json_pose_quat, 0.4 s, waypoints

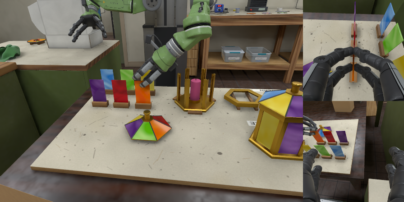R 310 -316 241, 85 17 -50, 15 -99 -9, 126, tips 18 -74 147, 18 74 147, -18 74 147, -18 -74 147. L 556 -32 129, 1 -74 -67, -100 -1 0, 0, tips 18 5 146, 18 -6 146, -18 -7 146, -18 7 146. Base. Camera 1193 120 395, -87 -15 -48, -15 99 -4
{"right": {"position": [0.310, -0.316, 0.241], "rotation": [0.075, -0.866, -0.041, -0.493], "gripper": 0.126, "thumb": [0.018, -0.074, 0.147], "index": [0.018, 0.074, 0.147], "middle": [-0.018, 0.074, 0.147], "ring": [-0.018, -0.074, 0.147]}, "left": {"position": [0.556, -0.032, 0.129], "rotation": [0.285, 0.650, -0.643, 0.288], "gripper": 0.000, "thumb": [0.018, 0.005, 0.146], "index": [0.018, -0.006, 0.146], "middle": [-0.018, -0.007, 0.146], "ring": [-0.018, 0.007, 0.146]}, "base": [0.000, 0.000, 0.000]}

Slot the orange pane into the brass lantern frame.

{"left": {"position": [0.556, -0.033, 0.141], "thumb": [0.018, 0.004, 0.145], "index": [0.018, -0.004, 0.145], "middle": [-0.018, -0.003, 0.144], "ring": [-0.018, 0.003, 0.144]}}
